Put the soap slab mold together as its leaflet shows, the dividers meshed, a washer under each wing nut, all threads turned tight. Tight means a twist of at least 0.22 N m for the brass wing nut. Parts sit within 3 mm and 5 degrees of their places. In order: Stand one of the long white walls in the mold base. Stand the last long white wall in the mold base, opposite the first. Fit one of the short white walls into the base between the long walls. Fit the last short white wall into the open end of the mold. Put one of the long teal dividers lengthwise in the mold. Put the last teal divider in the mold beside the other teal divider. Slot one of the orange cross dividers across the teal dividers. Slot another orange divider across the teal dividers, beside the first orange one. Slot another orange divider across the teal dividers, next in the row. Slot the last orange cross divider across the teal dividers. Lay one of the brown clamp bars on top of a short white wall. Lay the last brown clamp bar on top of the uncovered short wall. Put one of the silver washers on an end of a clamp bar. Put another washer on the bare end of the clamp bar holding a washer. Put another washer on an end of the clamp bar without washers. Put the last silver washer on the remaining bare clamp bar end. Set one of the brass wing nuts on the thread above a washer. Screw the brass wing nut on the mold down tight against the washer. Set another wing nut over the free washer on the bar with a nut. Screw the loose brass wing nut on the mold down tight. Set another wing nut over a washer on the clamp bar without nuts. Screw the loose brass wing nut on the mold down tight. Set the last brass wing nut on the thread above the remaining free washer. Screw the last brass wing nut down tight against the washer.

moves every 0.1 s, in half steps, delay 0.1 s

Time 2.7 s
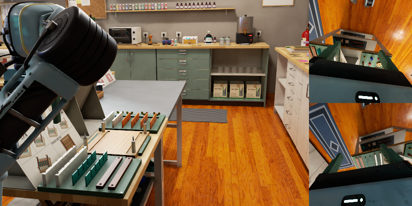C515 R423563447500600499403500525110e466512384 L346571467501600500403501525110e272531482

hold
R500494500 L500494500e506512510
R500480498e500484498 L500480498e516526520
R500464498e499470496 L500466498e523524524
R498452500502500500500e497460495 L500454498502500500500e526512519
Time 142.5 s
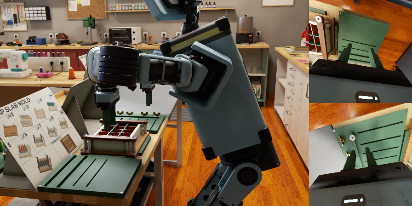C515 R490620681501600501481501402029e552551721 L457596528501600501480501402050e474531454

R522554520
R510544511
R503530503
R502516500
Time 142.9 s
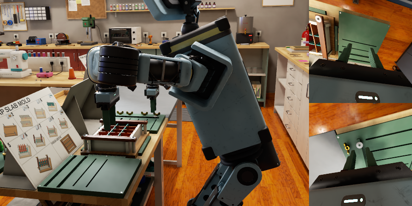C515 R494630685501600501481501402029e558552721 L457596528501600501480501402050e474531454

hold
hold
R506504500
R513510499
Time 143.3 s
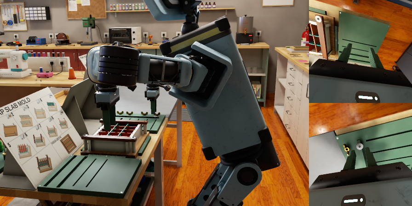C515 R495632685501600501481501402029e558553721 L457596528501600501480501402050e474531454

R511520499
R502524499
R500520500
R500512500502500500500
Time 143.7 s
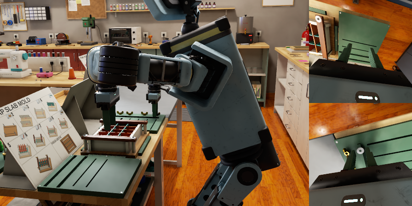C515 R496636684501600501481501402029e558553721 L457596528501600501480501402050e474531454

R500506500
hold
hold
R500500500500500500471
hold
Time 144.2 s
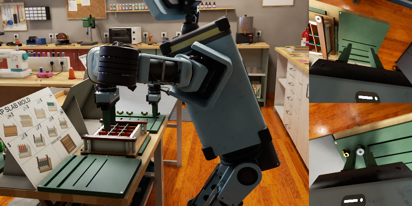C515 R496637684501600502481502402029e558554721 L457596528501600501480501402050e474531454

hold
hold
R500498500
R499490498
R497482489
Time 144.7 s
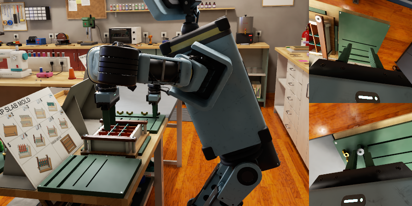C515 R496637684501600502481502402021e558554721 L457596528501600501480501402050e474531454

R492476467
R486474447
R483476434
R483476430498500500500e439502497
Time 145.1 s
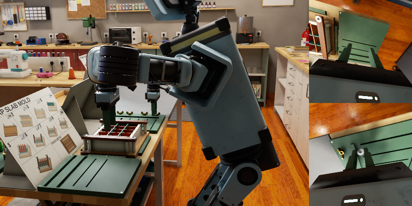C515 R495632678500600502481502402021e554554721 L457596528501600501480501402050e474531454

R480472423
R478470416
R479470410
R477468412
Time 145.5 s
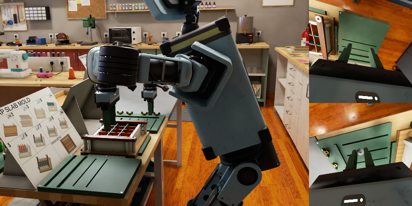C515 R490626661500600501481502402021e537555719 L457596528501600501480501402050e474531454

R477468412
R478470414e402496457
R481474421
R483480428
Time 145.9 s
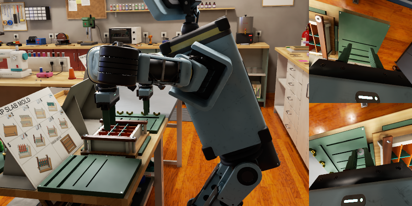C515 R485619641500600502481502402021e515556712 L457596528501600501480501402050e474531454

R484490432
R484498438498500500500
R490510458
R495518480
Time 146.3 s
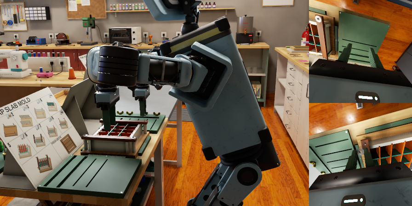C515 R482617626500600501481501402021e500557701 L457596528501600501480501402050e474531454

R499514496
R500504500
hold
hold
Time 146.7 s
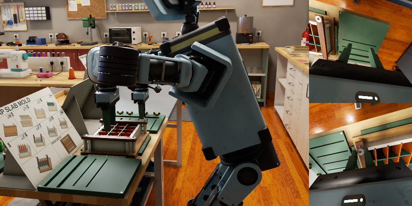C515 R481619624500600501481501402021e498559699 L457596528501600501480501402050e474531454

R506502500
R513504497
R513504497
R511506497
R507508498
